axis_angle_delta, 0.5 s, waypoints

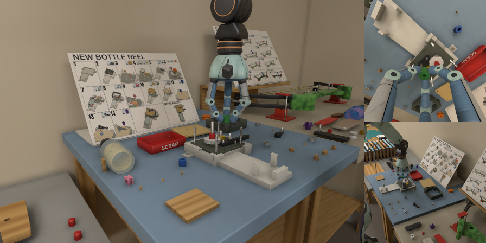R 364 95 103, 1 0 -100, 98 18 1, 19, tips 0 -19 147, 14 7 146, -16 9 147. Base. Camera -22 525 243, 77 -58 -26, -60 -80 -1

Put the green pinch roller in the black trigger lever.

position: -0.3 -0.9 -2.2; rotation: -0.73 0.49 -0.48 0.7; gripper: 0.4; thumb: 0.0 0.3 -0.2; index: -0.3 -0.3 -0.2; middle: 0.3 -0.2 -0.1
